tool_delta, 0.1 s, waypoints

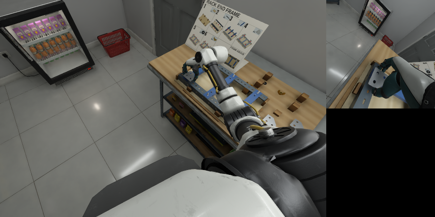R 150 610 609, -1 100 2, -63 -2 78, 57, tips 15 9 125, 24 81 126, 6 81 125, -10 41 60, -22 41 54. Base. Head -26 57. Camera 709, 0 84 54, 100 0 0

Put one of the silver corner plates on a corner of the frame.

R500501501500500500486t500505500i500498500m500497499r500500500l501499501 B500500500 E500499
